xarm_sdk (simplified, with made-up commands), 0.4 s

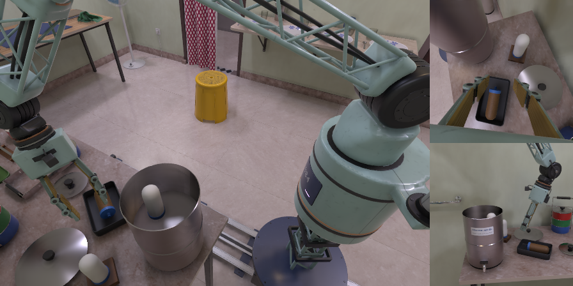R 846 80 157, -27 22 -94, 81 58 -10, 75. Camera 457 473 799, -1 -72 -69, -100 1 0
arm.set_servo_cartesian([846.2, 80.3, 156.9, -173.7, -19.5, 123.6])
arm.set_gripper_position(362)

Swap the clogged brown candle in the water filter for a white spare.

arm.set_servo_cartesian([811.2, 172.2, 187.7, -176.6, -5.7, 130.3])
